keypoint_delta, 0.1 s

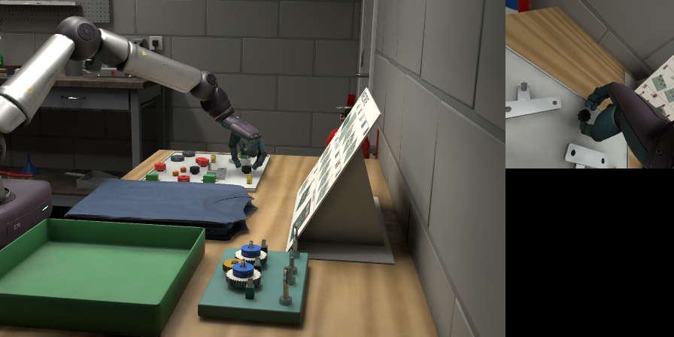R -11 376 1601, 0 100 0, 99 0 -13, 31, tips 15 26 124, 23 72 125, 6 72 125, -10 40 66, -21 39 59. Base. Camera 412, 0 24 97, 100 -2 0

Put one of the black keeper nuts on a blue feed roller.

R500508500496500501505500500t500497501i500499501m500500501r500500501l500500501 B500500500
